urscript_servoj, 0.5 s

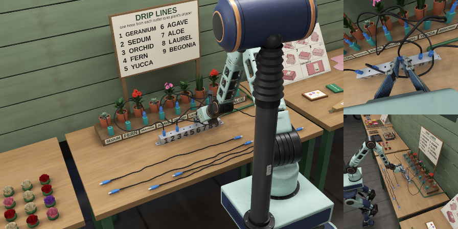R joints 10 36 9 126 -3 -32 -4, 625 1 78, 77 5 -64, 5 -100 -2, 12. Torso joints 330. Base. Camera -688 583 984, 81 -28 -52, -37 -93 -8
servoj([0.1817, 0.6273, 0.1636, 2.2005, -0.0575, -0.5523, -0.0737])
rq_move(232)
set_torso([0.330])
set_base([0.000, 0.000, 0.0000])

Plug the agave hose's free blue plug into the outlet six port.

servoj([0.1802, 0.6556, 0.1609, 2.1981, -0.0597, -0.5791, -0.0760])
rq_move(254)
